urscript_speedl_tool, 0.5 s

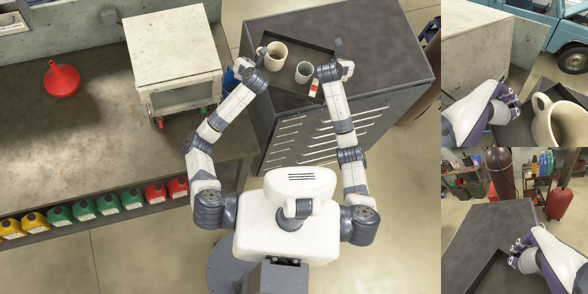R 489 1563 921, -14 75 65, 98 20 -3, 0, tips 16 38 124, 21 51 126, 5 51 125, -13 48 122, -27 49 109. L 168 1562 902, 47 75 46, 83 -21 -51, 0, tips 16 -43 123, 23 -56 124, 5 -56 125, -12 -54 121, -27 -54 109. Base. Camera 1794, 3 94 34, 100 -3 0

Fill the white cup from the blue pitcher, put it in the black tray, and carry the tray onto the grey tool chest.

speedl(in_tool([0.000, 0.000, 0.000, 0.00, 0.00, 0.00]), a=5) # right
rq_move(255) # right
set_thumb([0.000, 0.000, 0.000]) # right
set_index([0.000, 0.000, 0.000]) # right
set_middle([0.000, 0.000, 0.000]) # right
set_ring([0.000, 0.000, 0.000]) # right
set_little([0.000, 0.000, 0.000]) # right
speedl(in_tool([0.000, 0.000, 0.000, 0.00, 0.00, 0.00]), a=5) # left
rq_move(255) # left
set_thumb([-0.001, 0.002, 0.000]) # left
set_index([0.000, 0.000, 0.000]) # left
set_middle([0.000, 0.003, -0.002]) # left
set_ring([-0.001, 0.002, -0.002]) # left
set_little([0.000, 0.000, 0.000]) # left
set_base([0.001, 0.000, 0.001])
